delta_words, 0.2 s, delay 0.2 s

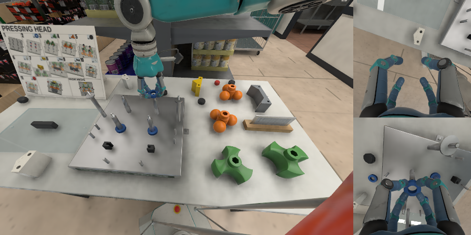R -80 253 326, 0 100 0, -57 0 -82, 27, tips 0 -20 122, 21 0 122, 0 21 123, -20 0 122. L -438 195 57, 0 100 1, 49 -1 87, 54, tips 0 34 123, 34 0 123, 0 -34 123, -34 0 123. Base. Head -25 50. Camera 1211, 0 77 64, 100 0 0

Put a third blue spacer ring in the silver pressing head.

R right 1 down 14 near 1 close 15t500515492i480500490m500478488r520500490 L right 0 open 1t500500500i500500500m500500500r500500500 B500500500
